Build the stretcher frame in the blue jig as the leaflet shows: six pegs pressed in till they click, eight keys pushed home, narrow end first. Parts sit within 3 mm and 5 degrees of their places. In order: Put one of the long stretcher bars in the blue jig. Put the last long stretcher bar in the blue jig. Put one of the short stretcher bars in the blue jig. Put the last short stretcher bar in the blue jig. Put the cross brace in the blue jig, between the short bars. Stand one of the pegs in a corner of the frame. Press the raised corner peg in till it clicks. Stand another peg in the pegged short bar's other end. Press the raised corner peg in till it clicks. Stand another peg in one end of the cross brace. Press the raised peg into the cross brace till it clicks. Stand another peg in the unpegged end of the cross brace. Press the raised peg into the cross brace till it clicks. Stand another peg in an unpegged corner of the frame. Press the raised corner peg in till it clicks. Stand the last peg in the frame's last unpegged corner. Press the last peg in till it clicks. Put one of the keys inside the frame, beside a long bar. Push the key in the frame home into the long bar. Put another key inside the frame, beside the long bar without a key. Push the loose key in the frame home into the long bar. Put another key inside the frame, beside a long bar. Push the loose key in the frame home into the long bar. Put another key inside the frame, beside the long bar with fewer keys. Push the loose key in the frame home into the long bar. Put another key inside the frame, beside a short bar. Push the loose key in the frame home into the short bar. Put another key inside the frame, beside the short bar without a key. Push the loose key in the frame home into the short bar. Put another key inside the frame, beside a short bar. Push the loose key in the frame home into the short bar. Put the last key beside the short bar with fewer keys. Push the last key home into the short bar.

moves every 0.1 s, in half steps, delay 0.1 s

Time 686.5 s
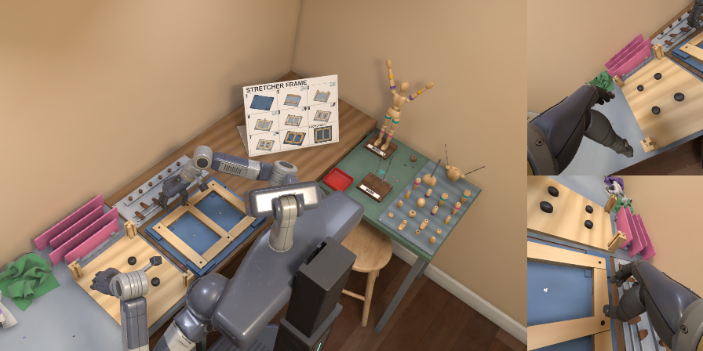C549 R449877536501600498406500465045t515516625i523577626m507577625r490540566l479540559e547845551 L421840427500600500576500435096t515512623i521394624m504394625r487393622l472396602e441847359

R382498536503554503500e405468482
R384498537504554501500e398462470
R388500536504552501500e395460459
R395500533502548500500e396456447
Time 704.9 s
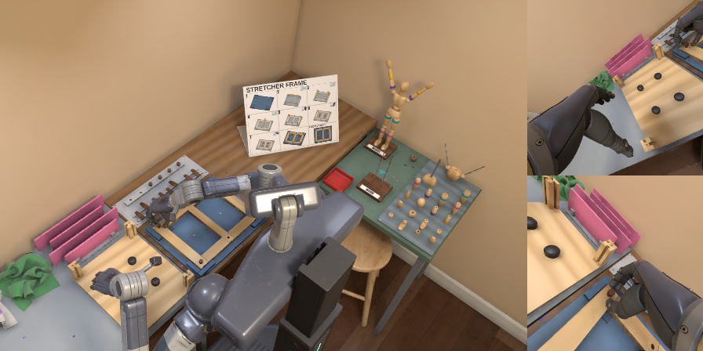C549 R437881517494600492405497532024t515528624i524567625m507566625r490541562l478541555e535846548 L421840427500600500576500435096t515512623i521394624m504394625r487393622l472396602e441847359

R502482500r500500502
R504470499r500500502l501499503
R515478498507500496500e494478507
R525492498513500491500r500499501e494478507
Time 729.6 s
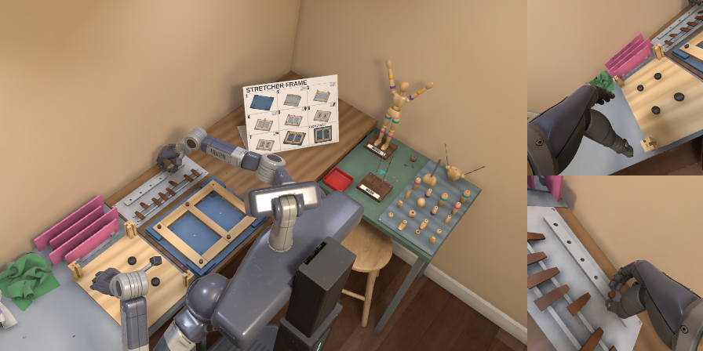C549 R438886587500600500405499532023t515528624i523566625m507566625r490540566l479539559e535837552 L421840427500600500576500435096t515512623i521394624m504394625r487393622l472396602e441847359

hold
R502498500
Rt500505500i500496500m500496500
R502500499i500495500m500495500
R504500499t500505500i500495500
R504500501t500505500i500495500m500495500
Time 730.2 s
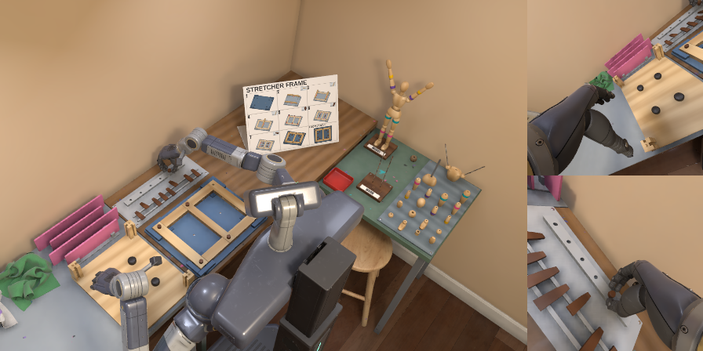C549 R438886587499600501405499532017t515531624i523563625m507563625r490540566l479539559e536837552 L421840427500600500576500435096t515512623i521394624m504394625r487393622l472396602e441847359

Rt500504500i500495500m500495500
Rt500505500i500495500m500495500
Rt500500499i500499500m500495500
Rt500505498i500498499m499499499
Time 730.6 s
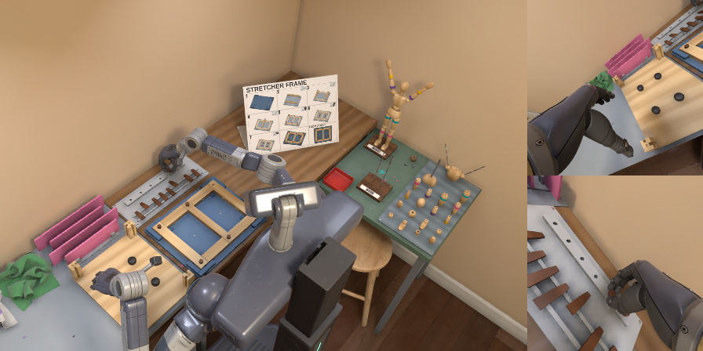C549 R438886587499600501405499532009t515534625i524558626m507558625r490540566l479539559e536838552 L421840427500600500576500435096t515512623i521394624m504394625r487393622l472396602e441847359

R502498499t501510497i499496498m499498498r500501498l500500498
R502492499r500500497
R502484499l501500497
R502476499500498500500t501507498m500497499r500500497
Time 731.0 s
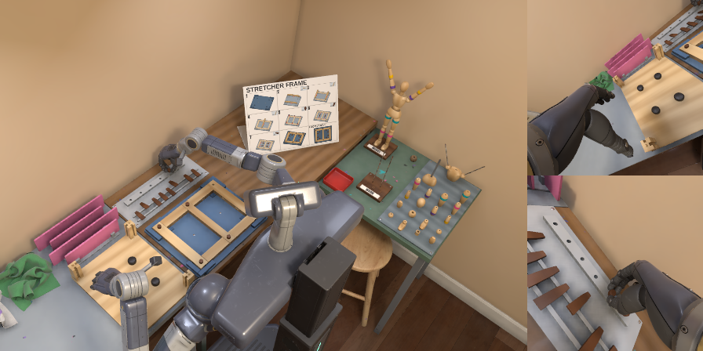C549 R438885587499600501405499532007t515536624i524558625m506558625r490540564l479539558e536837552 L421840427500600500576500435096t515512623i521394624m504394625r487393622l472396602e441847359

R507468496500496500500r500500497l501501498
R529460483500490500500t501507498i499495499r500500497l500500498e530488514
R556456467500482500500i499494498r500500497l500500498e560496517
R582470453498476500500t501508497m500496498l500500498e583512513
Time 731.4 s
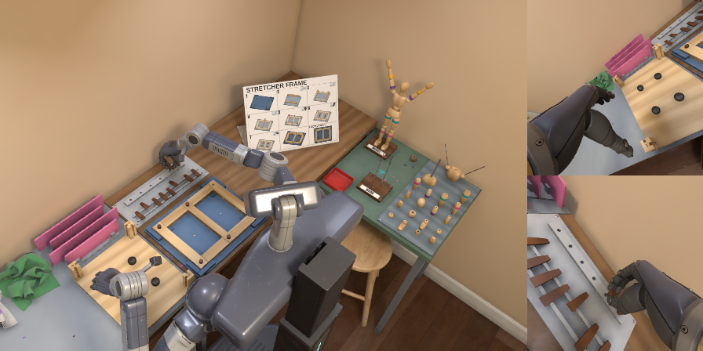C549 R439880586499600501405499530007t515536624i524558625m506558625r490540561l479540556e539835554 L421840427500600500576500435096t515512623i521394624m504394625r487393622l472396602e441847359

R597488442498472500500t501510497r500501497l500501498e596528503
R604498439500472500500i499494498m500496498l500501498e598534494
R604500437498472500500l500501498e596530487
R605502436498472500500r499501499
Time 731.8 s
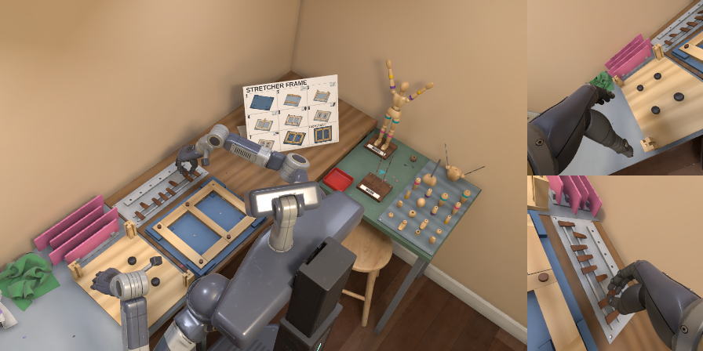C549 R460874574499600501400499509006t515536624i524558625m506557625r490541558l479540553e560840555 L422840427500600500576500435096t515512623i521394624m504394625r487393622l472396602e441847359

R605502436499472498500l500501499
R602500437499472498500e582524467
R602500437498470500500r500501499e582520461
R604500438498470500500e580522454
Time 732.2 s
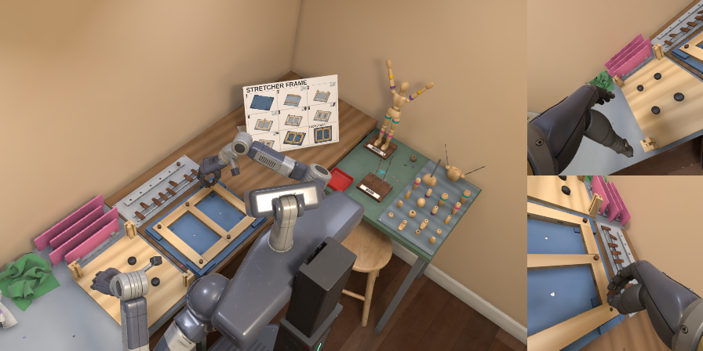C549 R480875562499600501400499491006t515536624i524558625m506557625r490541557l478541551e580846548 L422840427500600500576500435096t515512623i521394624m504394625r487393622l472396602e441847359

R604500437499472498500e575522449
R602502437499472498500e570520443
R600500437498472500500e567518438
R595500441498474500500e561514437
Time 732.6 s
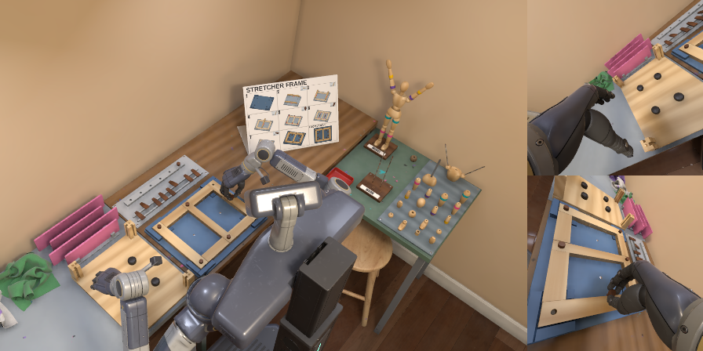C549 R505875547499600501405499468006t515536624i524558625m506557625r490542556l478542551e597851537 L422840427500600500576500435096t515512623i521394624m504394625r487393622l472396602e441847359

R583500449498476500500e550510442
R556504465498484500500
R530508481499490498500
R513504491
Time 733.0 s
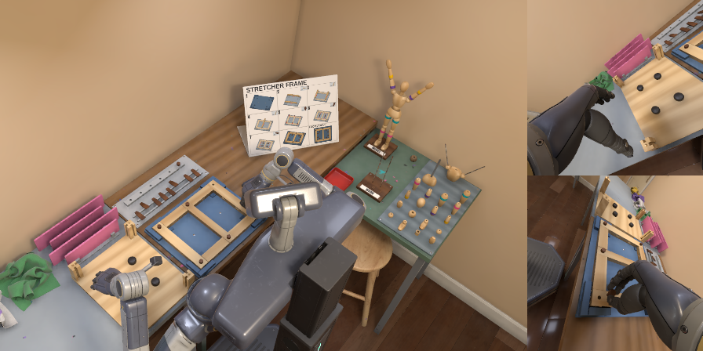C549 R522875537498600501412499453006t515536624i524558625m506557625r490542556l478542551e608854524 L422840427500600500576500435096t515512623i521394624m504394625r487393622l472396602e441847359

R505500497
hold
hold
R503510503495500505500
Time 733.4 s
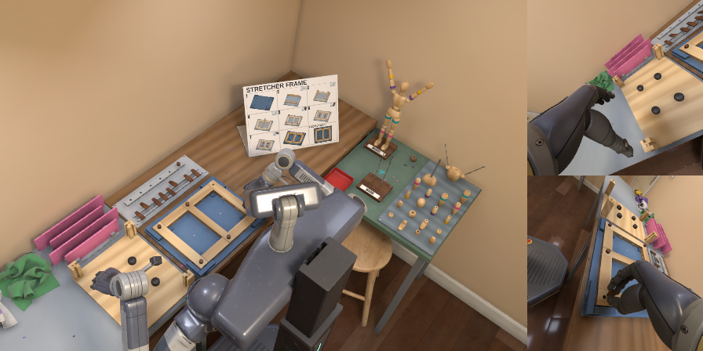C549 R523876536500600500413500451006t515536624i524558625m506557625r490542556l478542551e609854523 L421840427500600500576500435096t515512623i521394624m504394625r487393622l472396602e441847359

R505520505492500508500
R506520501492500506500
R504514499
R500512498
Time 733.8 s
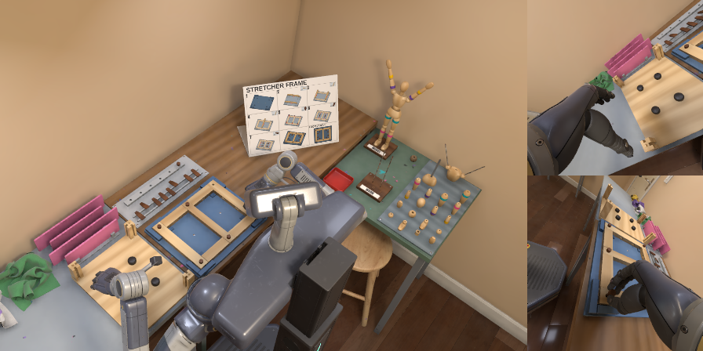C549 R524879536495600495413494451006t515536624i524558625m506557625r490542556l478542551e609857519 L422840427500600500576500435096t515512623i521394624m504394625r487393622l472396602e441847359

R500510500i498493498r500501499
R502506500
hold
hold
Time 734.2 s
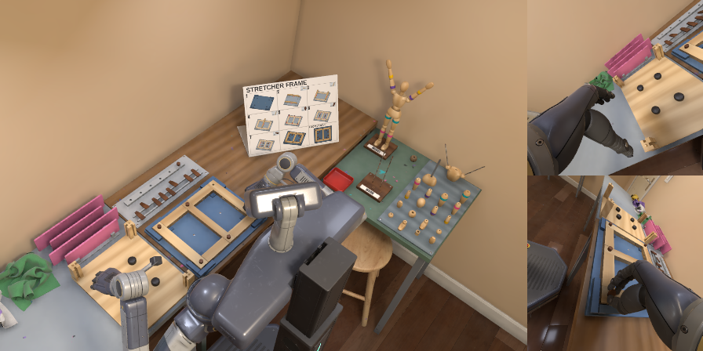C549 R524881536496600495413494451006t515536624i524558626m506557625r490543556l478542551e608859518 L421840427500600500576500435096t515512623i521394624m504394625r487393622l472396602e441847359

Rt501508498i499495498m500498499
Rt500503499i500498499m500499499
Rt500499500i500501500m500501500
Rt500498500i500502500m500502500
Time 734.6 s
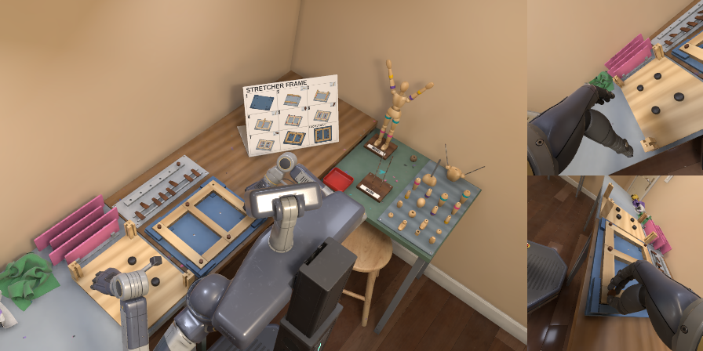C549 R524881536496600495413494451007t515535624i524558625m506558624r490543556l478542551e608859518 L421840427500600500576500435096t515512623i521394624m504394625r487393622l472396602e441847359

Rt500497500i500503500m500503500
Rt500496500i500504500m500505500
Rt500494500i500507500m500507501r500498504l500499504
Rl500499503
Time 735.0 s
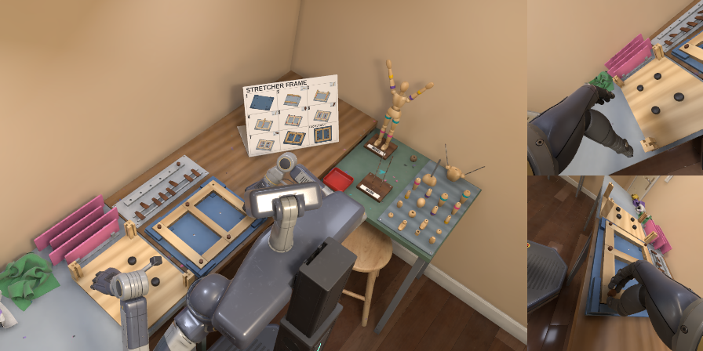C549 R524881536496600495413494451015t515532624i524562626m506562624r490543556l478542551e608859518 L421840427500600500576500435096t515512623i521394624m504394625r487393622l472396602e441847359

Ri500503500r500498507l501498506
Rl500499503
R500496498r500500504l500500503
R500482498r500500502l500500502
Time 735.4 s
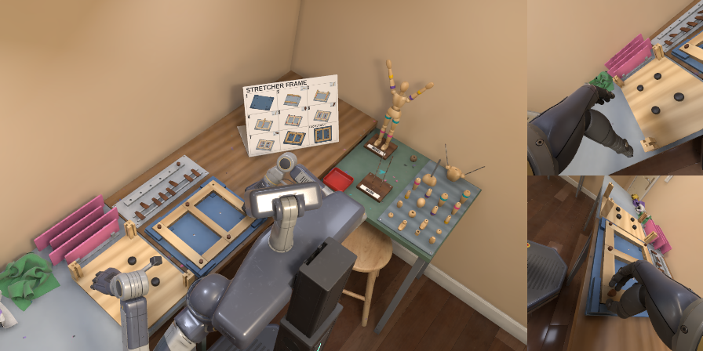C549 R524881536496600495413494451023t515528624i524567626m506566625r490540562l478539556e608859518 L422840427500600500576500435096t515512623i521394624m504394625r487393622l472396602e441847359

R502470500502500500500r500500502
R508478508505500497500r500500502
R515492516508500494500l501500501
R515504516506500493500
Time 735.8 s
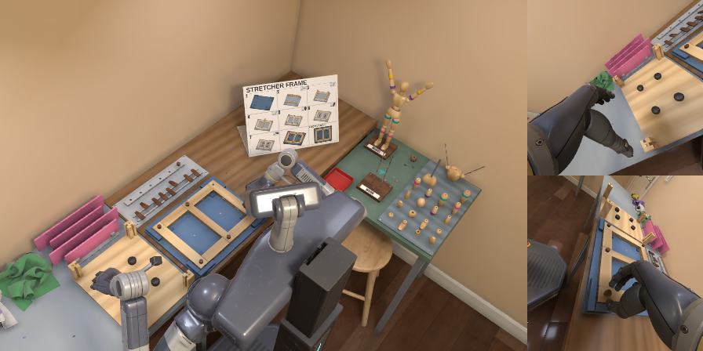C549 R525877538497600497413496451023t515528624i524566626m506566625r490540565l478539558e609856521 L421840427500600500576500435096t515512623i521394624m504394625r487393622l472396602e441847359

R509512513503500495500e505490503
R505514505
R504516501
R502518500502500500500
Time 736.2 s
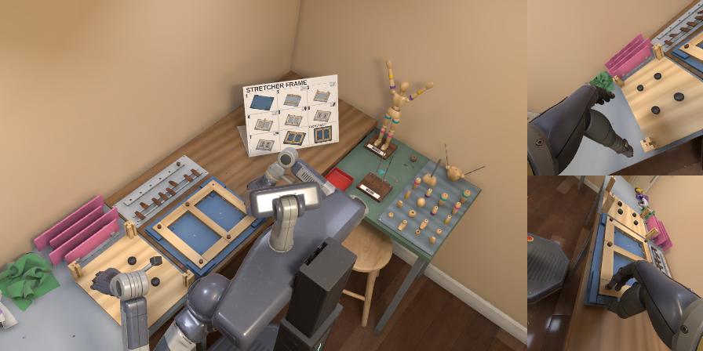C549 R527878540500600500413500451023t515528624i524566625m506566625r490541566l479540559e610854521 L422840427500600500576500435096t515512623i521394624m504394625r487393622l472396602e441847359

R502520500
R501524502
R501524502i499501500
R503520503
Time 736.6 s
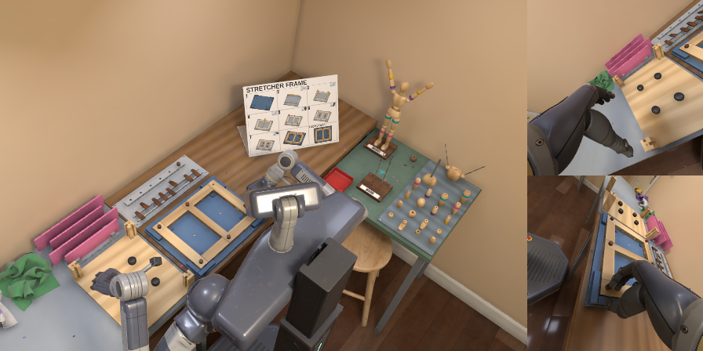C549 R526881540499600500413499451023t515528624i524565625m506566625r490541566l479540559e609856520 L421840426500600500576500435096t515512623i521394624m504394625r487393622l472396602e441847359

hold
Ri500503502
hold
R505516505i500504503
R505506505
R504496507
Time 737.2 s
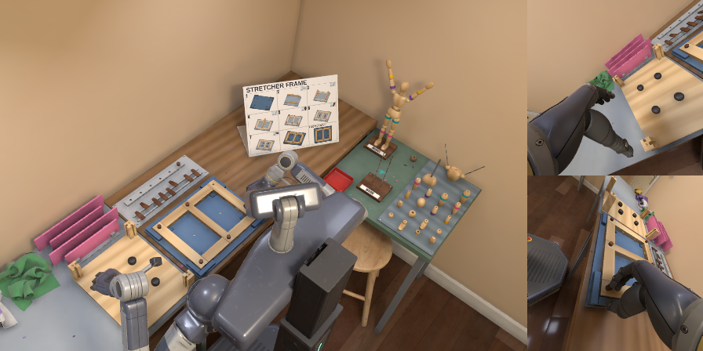C549 R526881539498600499413498451022t515528624i523564624m506566625r490541566l479540559e609856520 L422840426500600500576500435096t515512623i521394624m504394625r487393622l472396602e441847359

R498486508502502499500i500504501
R484478513500506498500
R455482530500514498500i500499499
R425492551502522500500i500497499e458482562
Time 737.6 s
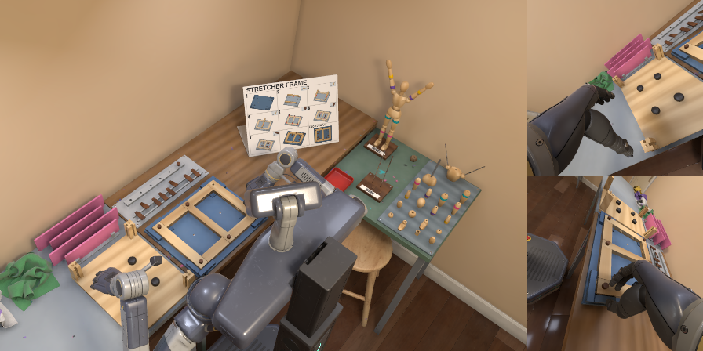C549 R526878541500600500412500452025t515528624i523569627m506566625r490541566l479540559e608855523 L422840427500600500576500435096t515512623i521394624m504394625r487393622l472396602e441847359

R407498565502528500500e444480568
R400500572500532500500e433482568
R397500573500532502500e426482564
R396498571501532502500e422480557
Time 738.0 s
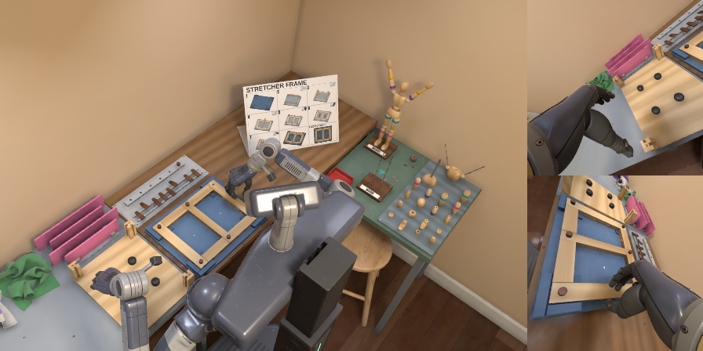C549 R508877553501600500405501468023t515528624i523566626m506566625r490541566l479540559e596850538 L421840427500600500576500435096t515512623i521394624m504394625r487393622l472396602e441847359

R396498571504532501500e417476551
R397500573502532500500e414472547
R397500575501532502500e410472539
R395498575501532502500e403472531
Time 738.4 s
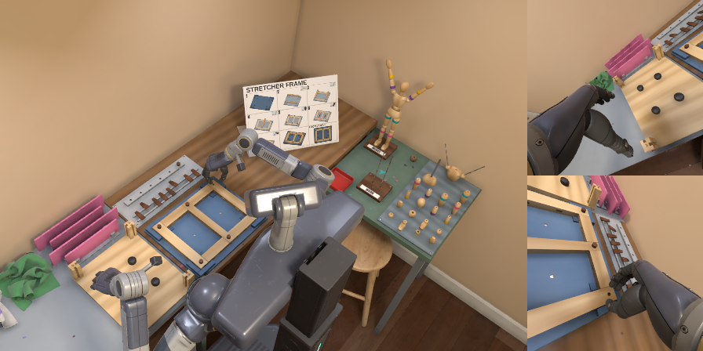C549 R485877569501600500400501492023t515528624i523566626m506566625r490541566l479540559e578845550 L422840427500600500576500435096t515512623i521394624m504394625r487393622l472396602e441847359

R395498573502532500500e397468524
R398498571502532500500e393466514
R404498569504530501500e394466504
R417502562503526503500e402468496
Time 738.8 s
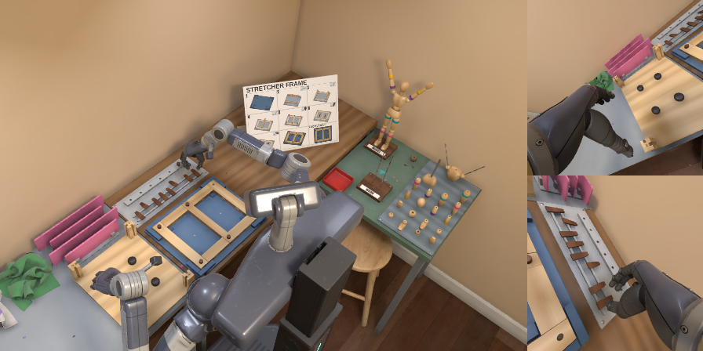C549 R462877586501600499401501515023t515528624i523566626m506566625r490541566l479540559e555838555 L421840427500600500576500435096t515512623i521394624m504394625r487393622l472396602e441847359

R447512540501518502500e432484491
R477518517502510500500
R496512507
hold
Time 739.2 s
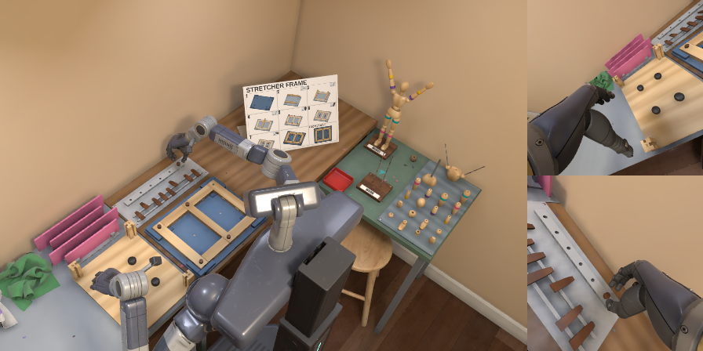C549 R446879597501600499405501532023t515528624i523566626m506566625r490541566l479540559e540833554 L421840427500600500576500435096t515512623i521394624m504394625r487393622l472396602e441847359

hold
R502500499
hold
R502500499
R502500499
R502500499
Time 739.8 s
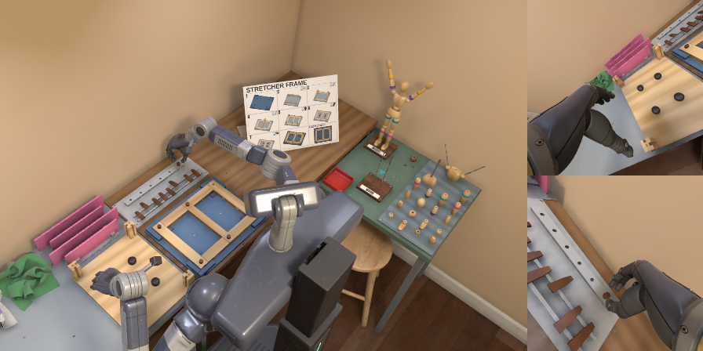C549 R446880597500600500405500532023t515528624i523566626m506566625r490541566l479540559e540834554 L421840427500600500576500435096t515512623i521394624m504394625r487393622l472396602e441847359

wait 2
R500514498
R501526496
R503524497
R502514499
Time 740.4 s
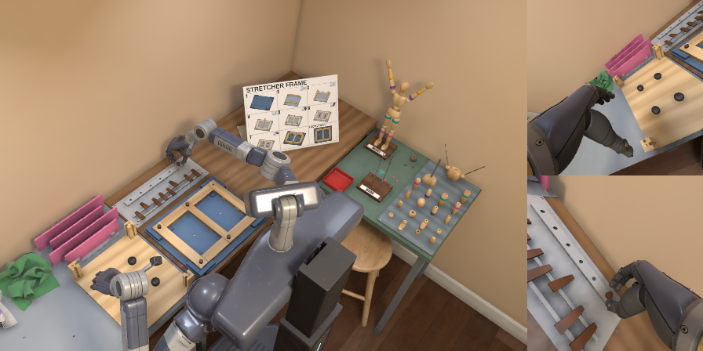C549 R446883597500600500405500532023t515528624i523566626m506566625r490541566l479540559e539835554 L421840427500600500576500435096t515512623i521394624m504394625r487393622l472396602e441847359

R502506500
R502502499
hold
hold
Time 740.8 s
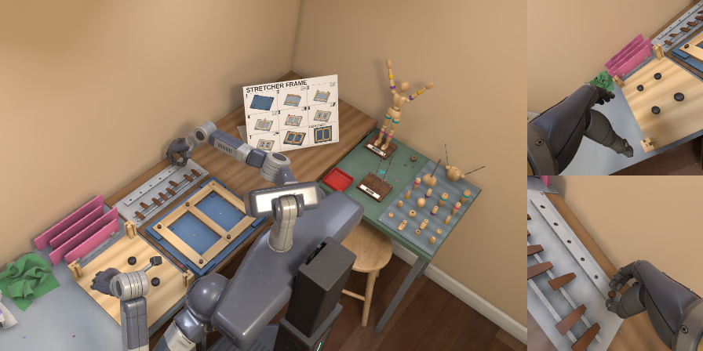C549 R446885597500600500405500532023t515528624i523566626m506566625r490541566l479540559e539837553 L421840427500600500576500435096t515512623i521394624m504394625r487393622l472396602e441847359

Rt500504500i500495500m500496500
R502500500t500505500i500494500m500495500
Ri500494500m500495500
Rt500504500i500494500m500495500
Rt500504500i500494500m500495500
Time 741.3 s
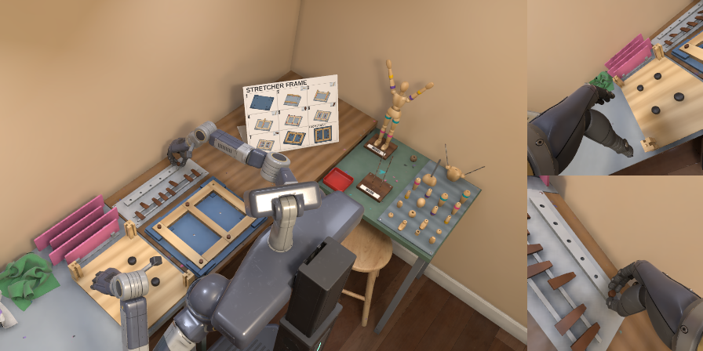C549 R446886597500600500405500532015t515531624i523562626m506562625r490541566l479540559e539837553 L421840427500600500576500435096t515512623i521394624m504394625r487393622l472396602e441847359

Rt500504500i500494500m500495500
Rt500499500i500498500m500494500
R502498499t501504499i500497499m500498499
R502492499t501510497i499496498m500498498r500500498l500500499
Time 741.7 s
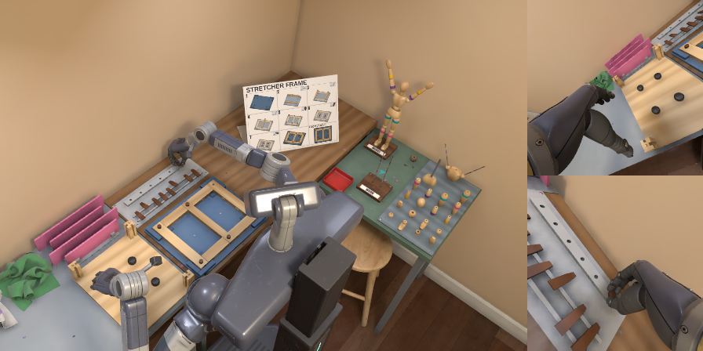C549 R446886597500600500405500532009t515533625i524556626m506557626r490541566l479540559e539837553 L421840427500600500576500435096t515512623i521394624m504394625r487393622l472396602e441847359

R502486499t501511497r500500497l500500497
R502476499i499496498m500497498
R507468498i499494498m500495498r500500497
R525460484r500500497l501501498
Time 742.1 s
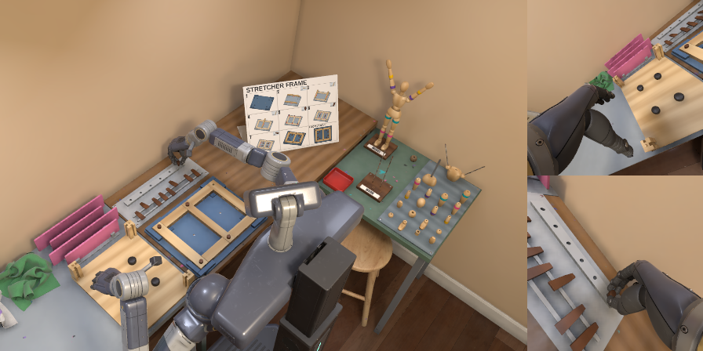C549 R446883597500600500405500532007t515535624i524556626m506558625r490541563l479540557e540836554 L421840427500600500576500435096t515512623i521394624m504394625r487393622l472396602e441847359

R550458465t501509497l501501498e565496514
R575472449t501510497r500500497l501501498e588510510
R590488436t501511497i498493498m499495498l500500498e601520501
R596498431t501512497m499494498r500501497l500500498
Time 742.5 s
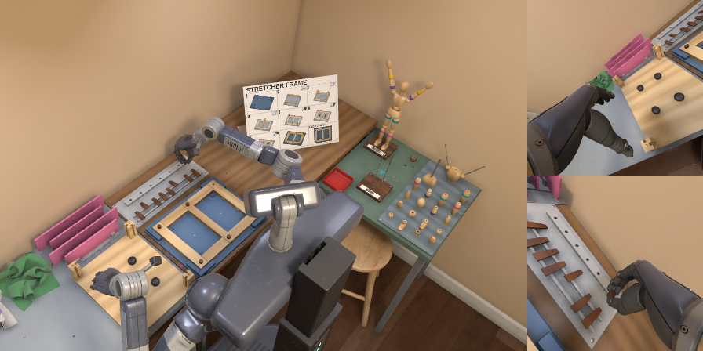C549 R456875590500600501405500532007t515535624i524556626m507557625r490541560l479541554e553836556 L421840427500600500576500435096t515512623i521394624m504394625r487393622l472396602e441847359

R593500433l500500498
R585500439t502512496r500501498
R575500447m500495497l500501499e570518476
R551504461r499501499l500501499e548508483
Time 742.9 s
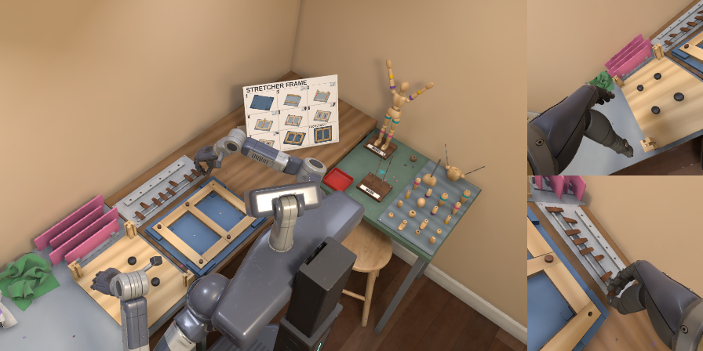C549 R476875576500600501405499532006t515535625i524556626m506557626r490541557l479541552e575842552 L422840427500600500576500435096t515512623i521394624m504394625r487393622l472396602e441847359

R528508478
hold
R502500499
hold
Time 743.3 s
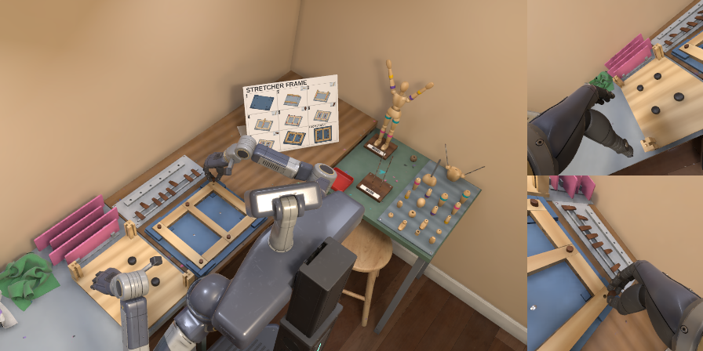C549 R483876570500600500405500532006t515535624i524556626m506557625r490542557l478542551e582844549 L422840427500600500576500435096t515512623i521394624m504394625r487393622l472396602e441847359

hold
R502508499
R502518500502500500500
R502518500
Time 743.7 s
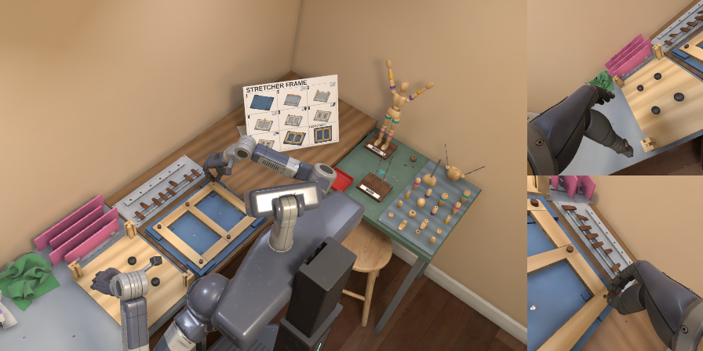C549 R483876570500600500405500532006t515535624i524556626m506557625r490542557l478542551e582844549 L421840427500600500576500435096t515512623i521394624m504394625r487393622l472396602e441847359

R502514499
R502512499
R502510499
R502506500
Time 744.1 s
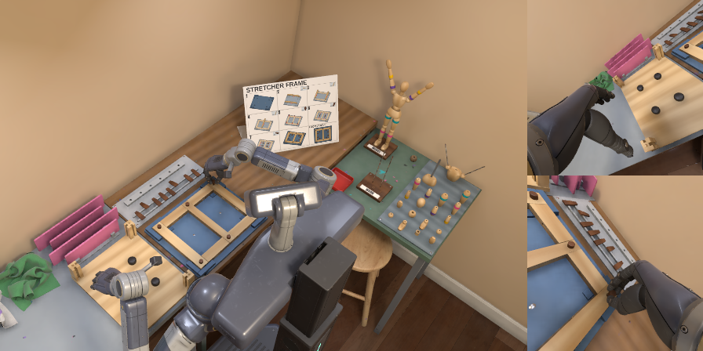C549 R483880571500600501405500532006t515535624i524556626m506557625r490542557l478542551e582847547 L421840427500600500576500435096t515512623i521394624m504394625r487393622l472396602e441847359

hold
hold
Rt501509498i499494498m500496499r500501499
Rt500503499i500498499m500499499
